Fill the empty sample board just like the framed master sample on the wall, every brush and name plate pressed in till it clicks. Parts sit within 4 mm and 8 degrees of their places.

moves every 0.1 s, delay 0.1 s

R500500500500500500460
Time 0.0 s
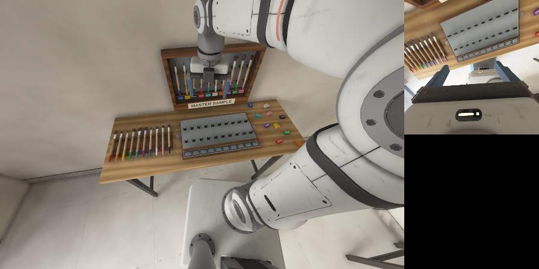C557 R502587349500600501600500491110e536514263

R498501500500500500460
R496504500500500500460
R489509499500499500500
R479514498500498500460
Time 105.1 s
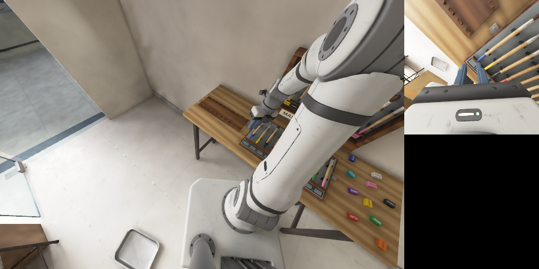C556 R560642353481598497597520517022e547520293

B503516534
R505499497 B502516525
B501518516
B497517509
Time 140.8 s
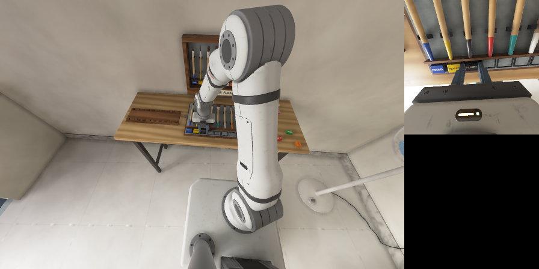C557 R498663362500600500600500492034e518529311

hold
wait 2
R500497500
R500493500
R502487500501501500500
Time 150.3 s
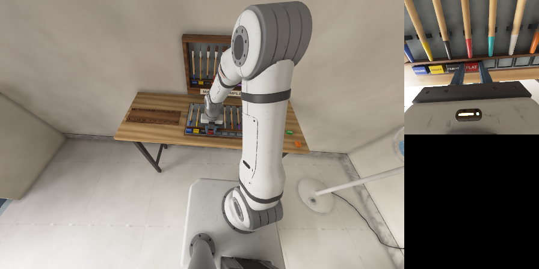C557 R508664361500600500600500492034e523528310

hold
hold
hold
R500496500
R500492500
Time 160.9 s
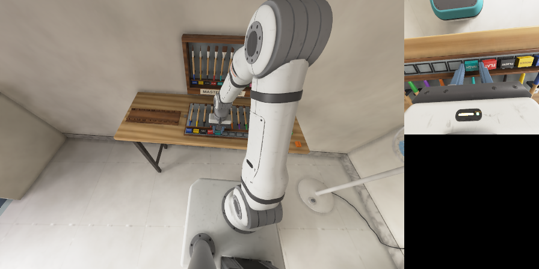C557 R519662360500600500400500509034e529526307

R514480508500511500500
R525480514500519500500
R537484521500528500500
R545489526500535500500
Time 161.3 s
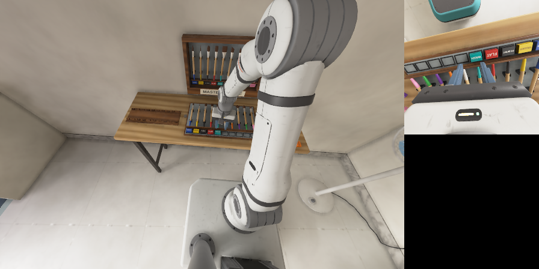C557 R528653366500600500406500534041e533524304

R550495529500538500500
R552498529500539499500
R552500529500539499500
R551500529500539499500
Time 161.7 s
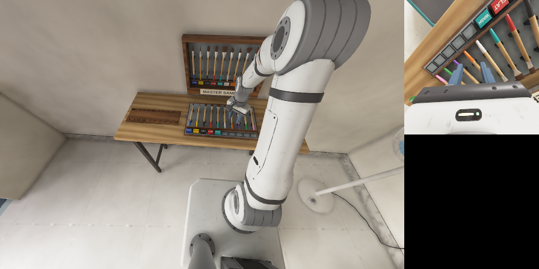C557 R547652376500600500433500574041e542528311

R551500529500539499500
R551500529500539499500
R552500529500538500500
R552500529500538500500
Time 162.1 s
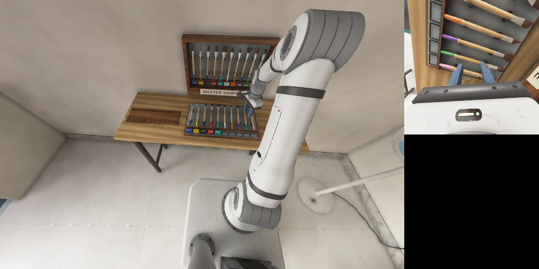C557 R571651390500600500490500599041e553535319

R552500529500539499500
R551500530500539499500
R551500530500539499500
R551501529500539499500
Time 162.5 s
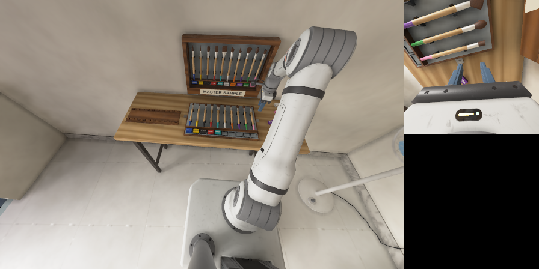C557 R593651402500600499545501589041e563545328

R551503529500539499500
R551506529500538500500
R550511528501537500500
R547514526501536499500
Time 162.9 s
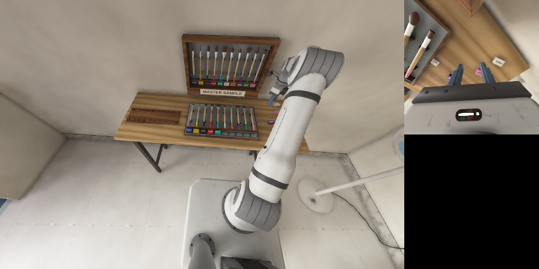C557 R611653412500600499581501558041e575561336

R537516521500529499500
R526515515500520500500
R514512509501510500500
R506508503501504499500
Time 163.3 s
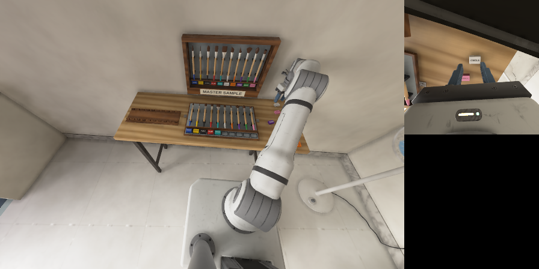C557 R626660420500600500597501523041e582577341

hold
hold
hold
hold
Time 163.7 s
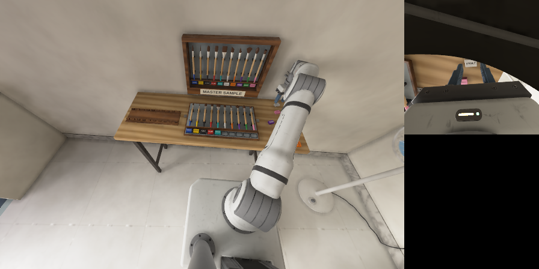C557 R626661420500600500597500523041e582577342

R499504500
R499508500
R498512500
R499512500
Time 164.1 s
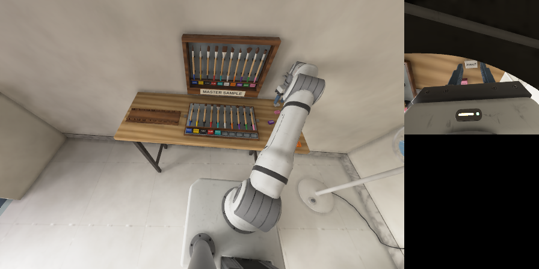C557 R625665420500600500597500523041e582578342

R499510500
R500507500
R500504499
hold
